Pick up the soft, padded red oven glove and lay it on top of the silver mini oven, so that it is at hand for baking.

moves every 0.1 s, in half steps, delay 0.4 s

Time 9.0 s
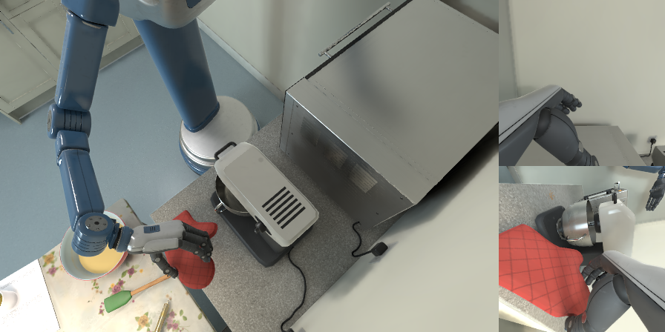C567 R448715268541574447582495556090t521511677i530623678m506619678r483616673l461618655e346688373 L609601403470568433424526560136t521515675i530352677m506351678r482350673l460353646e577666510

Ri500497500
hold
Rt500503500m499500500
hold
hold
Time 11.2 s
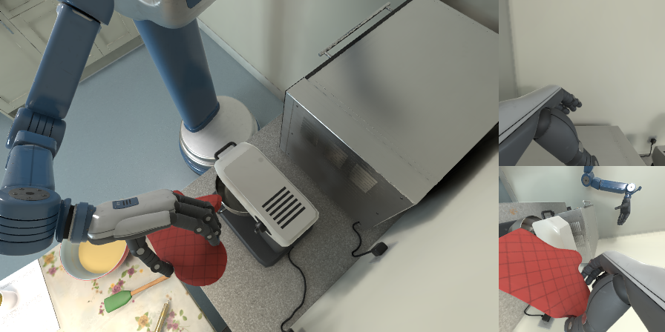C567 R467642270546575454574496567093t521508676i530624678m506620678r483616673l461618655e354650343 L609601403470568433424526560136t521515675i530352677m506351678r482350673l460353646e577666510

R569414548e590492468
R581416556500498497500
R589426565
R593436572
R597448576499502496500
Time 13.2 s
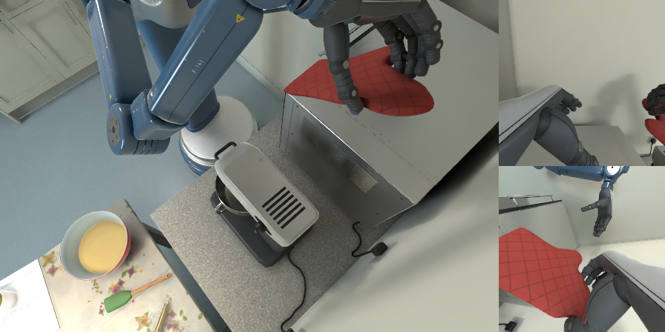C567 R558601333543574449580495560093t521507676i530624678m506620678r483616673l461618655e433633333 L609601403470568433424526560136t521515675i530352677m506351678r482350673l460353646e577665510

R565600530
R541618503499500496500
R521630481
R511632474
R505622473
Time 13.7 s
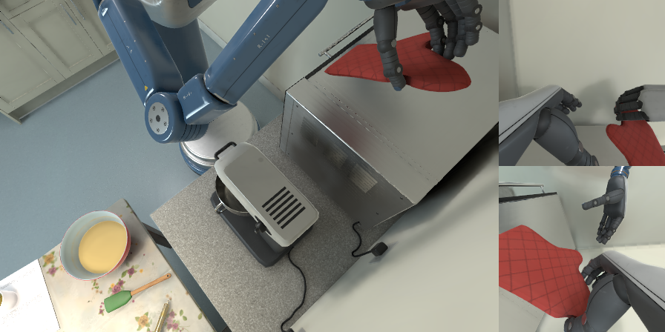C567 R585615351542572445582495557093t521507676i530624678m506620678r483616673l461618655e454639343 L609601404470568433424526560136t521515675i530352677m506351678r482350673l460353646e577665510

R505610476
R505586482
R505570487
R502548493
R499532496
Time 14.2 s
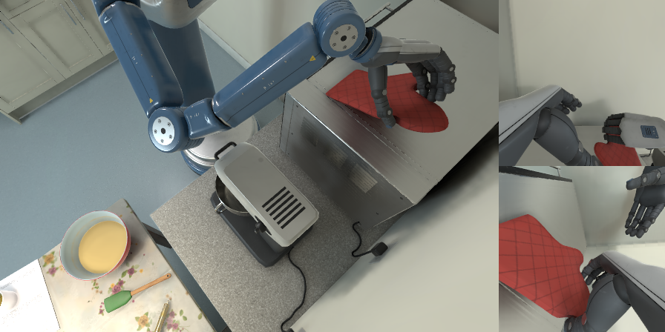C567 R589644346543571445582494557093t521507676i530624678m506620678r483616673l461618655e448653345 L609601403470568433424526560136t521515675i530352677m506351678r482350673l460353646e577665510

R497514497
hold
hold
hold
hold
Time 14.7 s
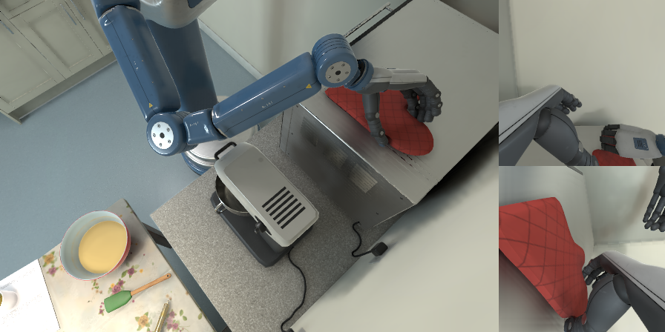C567 R591659343543571445582494557093t521507676i530624678m506620678r483616673l461618655e443662347 L609601403470568433424526560136t521515675i530352677m506351678r482350673l460353646e577665510

hold
R497498500
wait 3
Rt500503500i499498500m500501500r500501500l500501500
Rt500497501i499504501m500508501r499509501l500506500
Rt500490501i500511501m500516501r500519500l499516497
Rt500489500i500512500m500517500r500520500l500518495
Rt500492500i500509499r500514499l500512496
Ri500504499l500506498
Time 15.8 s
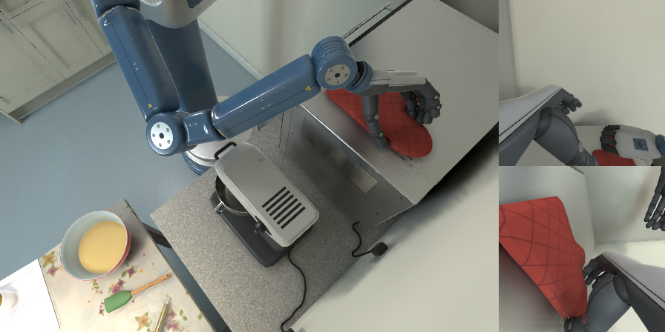C567 R591659343543571445582494557095t521507676i530625678m506620678r483616673l461619655e443662347 L609601403470568433424526560136t521515675i530352677m506351678r482350673l460353646e577665510

R496492501t500497500i500502500m500503500r500504500l500504499
R496482501t500496500i500504500m500505500r500506500l500505498
R497468503t500493499i500503501m500508500r500508500l500506497
R496454504t500493499i500504500m500509500r500508500l499506497
R490438507i500505499
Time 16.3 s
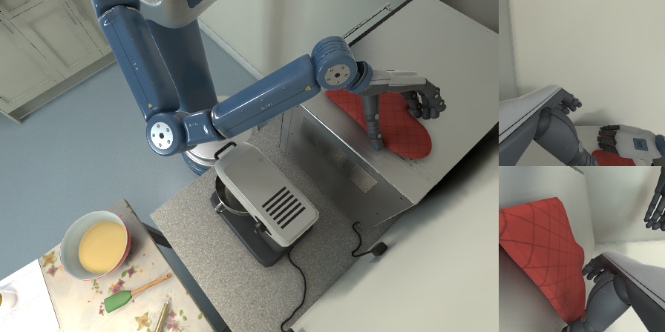C567 R590659343543571445582494557125t521493677i530640678m506639678r482639673l461640650e443662347 L609601403470568433424526560136t521515675i530352677m506351678r482350673l460353646e577665510

R482424513l500502499
R475420520
R468420524t500499500
R468430524
R471440521
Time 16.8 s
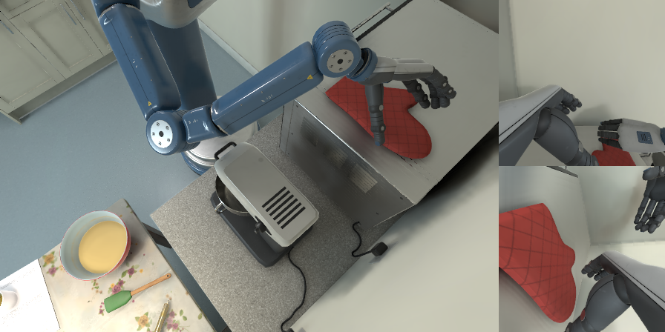C567 R589647344544571445582494557136t521485675i530648677m506649678r482650673l460646646e445656345 L609601403470568433424526560136t521515675i530352677m506351678r482350673l460353646e577666510

R477452519
R482462513
R487476509
R491486505
hold
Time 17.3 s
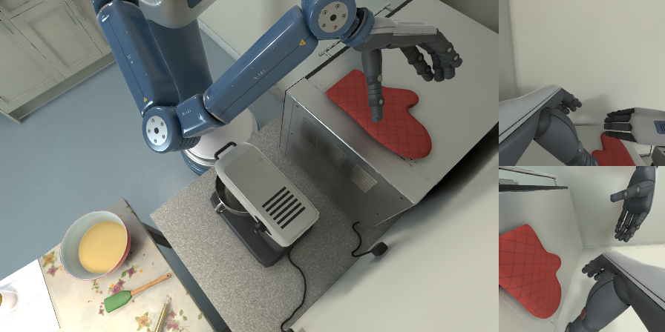C567 R582631349544571445582494557136t521484675i530648677m506649678r482650673l460647646e446650343 L609601403470568433424526560136t521515675i530352677m506351678r482350673l460353646e577666510

hold
hold
hold
hold
hold
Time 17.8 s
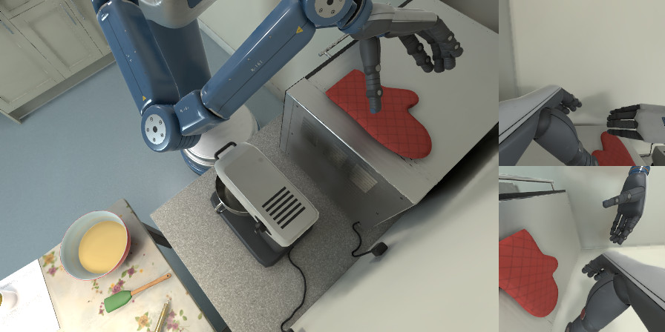C567 R580627351543571445582494557136t521484675i530648677m506649678r482650673l460647646e446647342 L609601403470568433424526560136t521515675i530352677m506351678r482350673l460353646e577665510

hold
R499498501
hold
hold
hold
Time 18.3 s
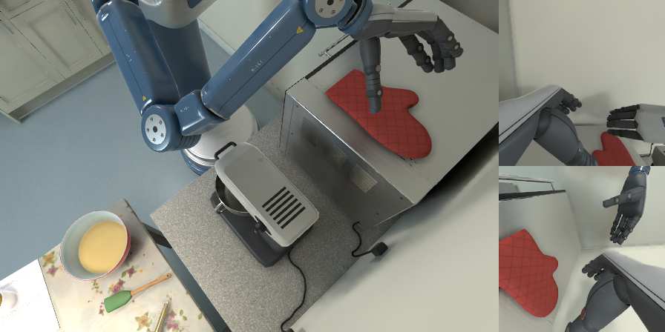C567 R581627351543571445582494557136t521484675i530648677m506649678r482650673l460647646e446647342 L609601403470568433424526560136t521515675i530352677m506351678r482350673l460353646e577665510

hold
hold
hold
hold
hold
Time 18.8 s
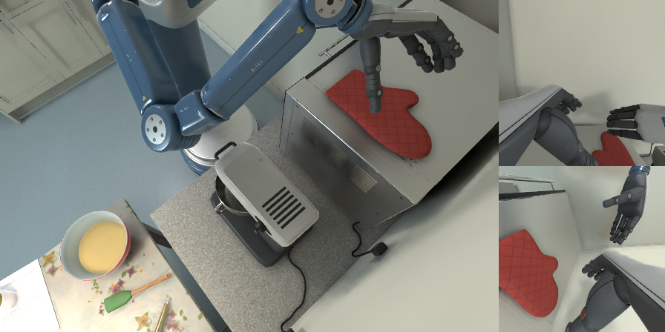C567 R581627351543571445582494557136t521484675i530648677m506649678r482650673l460647646e446647342 L609601403470568433424526560136t521515675i530352677m506351678r482350673l460353646e577665510

done
